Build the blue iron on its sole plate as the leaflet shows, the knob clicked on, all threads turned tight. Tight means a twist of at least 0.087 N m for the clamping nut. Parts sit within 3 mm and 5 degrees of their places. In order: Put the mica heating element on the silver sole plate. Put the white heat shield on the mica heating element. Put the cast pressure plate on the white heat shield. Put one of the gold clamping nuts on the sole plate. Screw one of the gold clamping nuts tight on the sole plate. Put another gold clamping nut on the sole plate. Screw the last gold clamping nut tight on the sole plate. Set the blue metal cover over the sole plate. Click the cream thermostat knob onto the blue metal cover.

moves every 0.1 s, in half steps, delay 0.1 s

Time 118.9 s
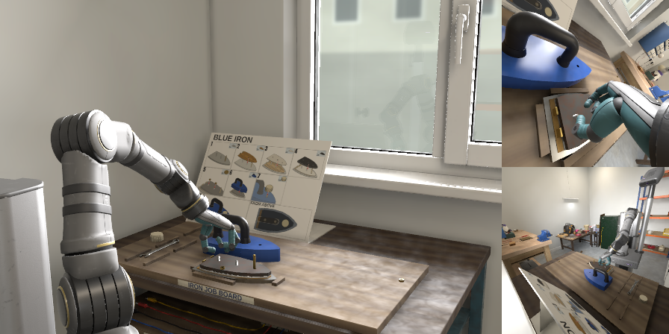C511 R481609551500600501600500510010t515523591i515555592m506537562e431532477

R512466457498544499500
R513478445500554500500
R514492441500556500500
R512510446499550502500
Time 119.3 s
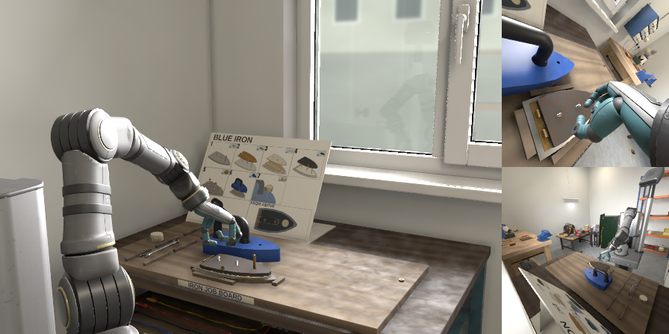C511 R483605544500600501599500486010t515523591i515555592m506537562e432531475

R511520459497538501500
R506520474498524499500
hold
hold
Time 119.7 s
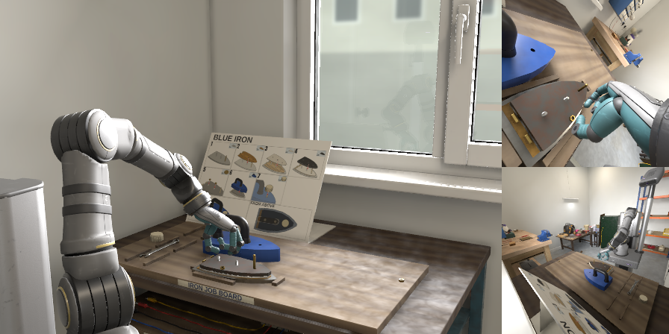C511 R484607539500600500595500469010t515523591i515555592m506537562e432532476

R503502499500502500500
hold
hold
R508486506
R518474514
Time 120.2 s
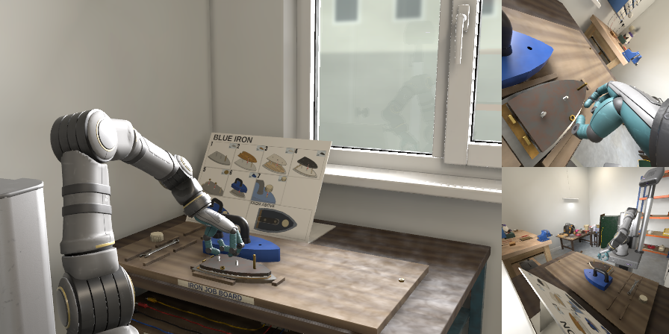C511 R484608539500600500595500469010t515523591i515555592m506537562e432532477

R539468532
R560472547
R583486565
R595504577
